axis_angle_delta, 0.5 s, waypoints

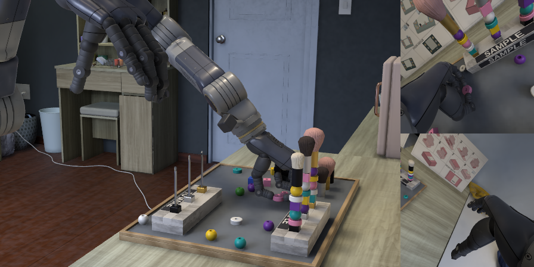R 460 -244 1098, 0 0 -100, 100 0 0, 96, tips 15 -12 123, 21 106 124, 4 106 125, -13 107 122, -28 104 102. L 560 188 822, 0 0 -100, -99 -11 0, 7, tips 17 -31 106, 18 -63 108, 6 -43 68, -9 -40 60, -21 -40 54. Base. Camera 822 -856 1198, -37 90 -22, 92 38 1

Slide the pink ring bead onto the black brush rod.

right position: 0.0 -0.1 0.0; rotation: 0.20 -0.98 0.02 0.1
left position: -4.8 -5.7 6.8; rotation: 0.00 -0.01 -1.00 17.0; gripper: 0.0; thumb: 0.0 -0.4 -0.1; index: 0.1 0.3 -0.1; middle: 0.0 -0.1 -0.3; ring: -0.1 -0.1 -0.2; little: 0.0 -0.1 -0.2
base: 0.0 0.0 0.0
